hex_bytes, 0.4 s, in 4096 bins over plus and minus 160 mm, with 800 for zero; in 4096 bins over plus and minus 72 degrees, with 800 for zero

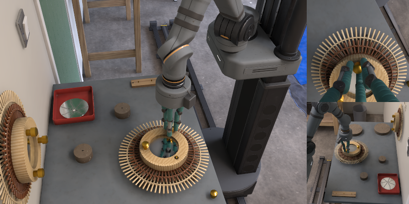R 58 784 694, 0 100 0, 95 0 31, 20. Camera 886, 0 69 72, 100 0 0

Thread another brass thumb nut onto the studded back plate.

8008008007FF7F4D78E94
